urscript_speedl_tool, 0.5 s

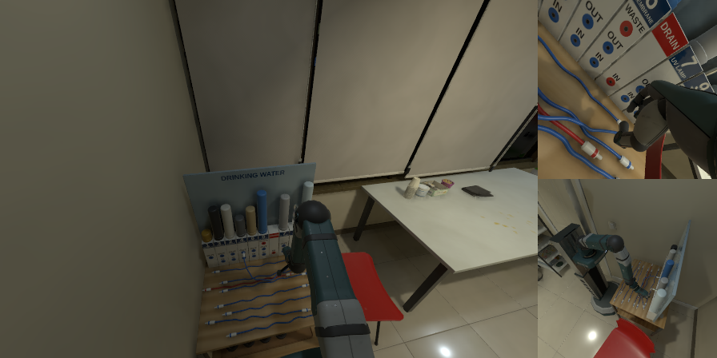R 106 915 594, 11 98 16, -22 -14 97, 12, tips 17 28 106, 18 66 108, 6 44 74. Camera 1775, 0 54 84, 100 0 0

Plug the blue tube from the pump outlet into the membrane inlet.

speedl(in_tool([-0.114, -0.002, 0.043, -0.05, -0.82, -0.83]), a=5)
rq_move(224)
set_thumb([0.000, 0.000, 0.000])
set_index([0.000, 0.000, 0.000])
set_middle([0.000, 0.000, 0.000])
